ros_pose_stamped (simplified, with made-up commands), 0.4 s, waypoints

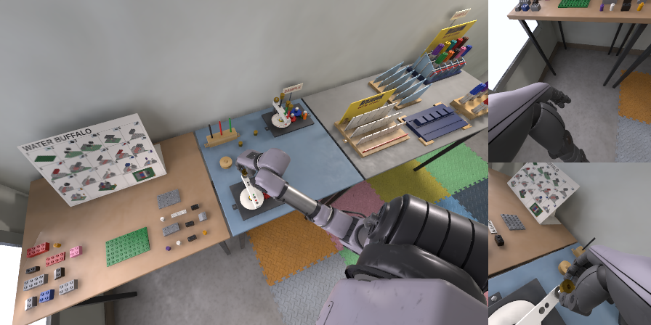R 420 -349 138, 3 1 -100, 99 -13 3, 20, tips 15 30 124, 22 65 125, 5 65 125, -12 43 56, -28 40 51. L 77 288 52, -41 -34 -84, -86 -17 49, 96, tips 15 12 123, 26 -105 124, 5 -106 125, -16 -106 122, -40 -102 103. Base. Head -53 60. Camera 200 -53 855, 30 -40 -87, -80 -60 0
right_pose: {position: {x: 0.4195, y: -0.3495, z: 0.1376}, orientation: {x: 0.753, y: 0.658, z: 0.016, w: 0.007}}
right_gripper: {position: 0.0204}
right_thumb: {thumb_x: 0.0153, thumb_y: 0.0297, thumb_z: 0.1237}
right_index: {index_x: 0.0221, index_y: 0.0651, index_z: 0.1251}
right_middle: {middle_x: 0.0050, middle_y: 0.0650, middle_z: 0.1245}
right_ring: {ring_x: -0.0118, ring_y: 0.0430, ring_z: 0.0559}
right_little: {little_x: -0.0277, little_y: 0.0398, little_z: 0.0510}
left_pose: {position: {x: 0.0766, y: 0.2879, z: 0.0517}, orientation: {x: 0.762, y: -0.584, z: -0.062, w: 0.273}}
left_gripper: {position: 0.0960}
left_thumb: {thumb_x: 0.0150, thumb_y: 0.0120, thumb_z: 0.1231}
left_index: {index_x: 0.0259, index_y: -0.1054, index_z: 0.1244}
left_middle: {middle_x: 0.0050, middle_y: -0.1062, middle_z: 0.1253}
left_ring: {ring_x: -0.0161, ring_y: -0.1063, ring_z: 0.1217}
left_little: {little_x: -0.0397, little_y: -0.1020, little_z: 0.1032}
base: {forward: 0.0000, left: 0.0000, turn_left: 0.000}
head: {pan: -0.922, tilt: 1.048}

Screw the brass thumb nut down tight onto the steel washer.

right_pose: {position: {x: 0.4195, y: -0.3495, z: 0.1356}, orientation: {x: 0.753, y: 0.658, z: 0.016, w: 0.007}}
right_gripper: {position: 0.0062}
right_thumb: {thumb_x: 0.0160, thumb_y: 0.0433, thumb_z: 0.1198}
right_index: {index_x: 0.0211, index_y: 0.0578, index_z: 0.1232}
right_middle: {middle_x: 0.0050, middle_y: 0.0598, middle_z: 0.1227}
right_ring: {ring_x: -0.0117, ring_y: 0.0431, ring_z: 0.0559}
right_little: {little_x: -0.0274, little_y: 0.0396, little_z: 0.0509}
left_pose: {position: {x: 0.0767, y: 0.2875, z: 0.0508}, orientation: {x: 0.762, y: -0.584, z: -0.062, w: 0.273}}
base: {forward: -0.0007, left: -0.0005, turn_left: 0.000}
